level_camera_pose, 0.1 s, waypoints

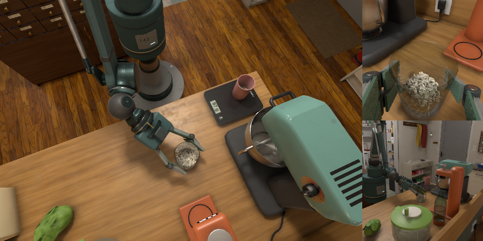R 35 740 106, 72 53 -46, -54 0 -84, 93. Camera 806, 1 95 32, 100 -1 0
R509685276572553454446500416093

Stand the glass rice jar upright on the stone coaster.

R509685276571553454446500416116
